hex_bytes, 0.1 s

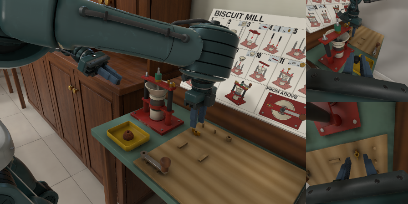R 165 405 631, 1 100 -2, 73 1 69, 34. L -116 287 702, 82 42 -38, -42 -1 -91, 17. Base. Camera 466, 2 47 88, 100 -3 0

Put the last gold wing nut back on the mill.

8067F7879800800800B0D800800800800800800FF6800800800
